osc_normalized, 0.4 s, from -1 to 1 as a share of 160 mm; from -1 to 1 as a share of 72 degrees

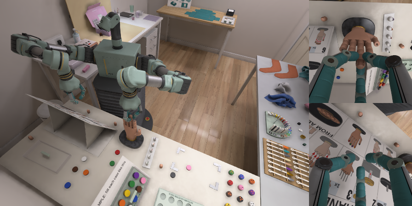R 423 -108 224, -1 0 -100, 17 99 0, 23, tips 0 -20 146, 17 10 146, -17 10 146. L 482 214 230, 5 -1 -100, -29 96 -3, 11, tips 0 13 145, 11 -5 145, -13 -7 145. Base. Camera 930 377 844, -68 -8 -73, -17 98 6

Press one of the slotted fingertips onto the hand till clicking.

[0.000, 0.000, 0.000, 0.000, 0.000, 0.000, 0.67, 0.000, 0.000, 0.000, 0.000, 0.000, 0.000, 0.000, 0.000, 0.000, 0.001, -0.003, 0.001, 0.000, 0.002, -0.122, 0.76, 0.000, 0.000, 0.000, 0.000, 0.000, 0.000, 0.000, 0.000, 0.000, 0.000, 0.000, 0.000]
